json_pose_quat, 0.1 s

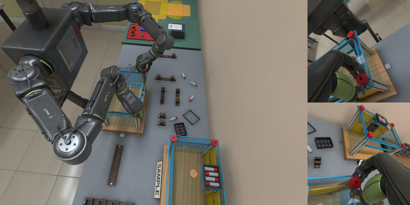R 418 -189 213, -1 1 -100, 83 -56 -1, 18, tips 13 28 124, 24 63 126, 5 59 125, -10 42 56, -22 42 51. L 419 90 213, 1 -2 -100, 99 11 1, 19, tips 14 -30 124, 24 -66 125, 6 -62 125, -10 -43 55, -22 -42 51. Base. Camera 519 -572 892, -3 55 -83, 100 10 3
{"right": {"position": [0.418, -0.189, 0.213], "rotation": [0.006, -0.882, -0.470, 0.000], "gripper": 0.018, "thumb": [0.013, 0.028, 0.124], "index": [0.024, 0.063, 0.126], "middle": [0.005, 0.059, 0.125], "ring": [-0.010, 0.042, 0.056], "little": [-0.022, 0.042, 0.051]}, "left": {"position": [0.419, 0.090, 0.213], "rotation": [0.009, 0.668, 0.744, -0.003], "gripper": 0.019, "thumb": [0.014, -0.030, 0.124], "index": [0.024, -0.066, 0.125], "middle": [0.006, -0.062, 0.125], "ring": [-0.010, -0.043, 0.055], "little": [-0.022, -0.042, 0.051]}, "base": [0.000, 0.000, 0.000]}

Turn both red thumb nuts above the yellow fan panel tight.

{"right": {"position": [0.419, -0.188, 0.212], "rotation": [0.004, -0.883, -0.470, 0.004], "gripper": 0.003, "thumb": [0.018, 0.048, 0.118], "index": [0.022, 0.052, 0.122], "middle": [0.005, 0.053, 0.122], "little": [-0.021, 0.041, 0.051]}, "left": {"position": [0.419, 0.092, 0.213], "rotation": [0.011, 0.669, 0.743, 0.000], "gripper": 0.004, "thumb": [0.016, -0.047, 0.119], "index": [0.023, -0.055, 0.122], "middle": [0.006, -0.055, 0.122], "ring": [-0.010, -0.043, 0.056]}}
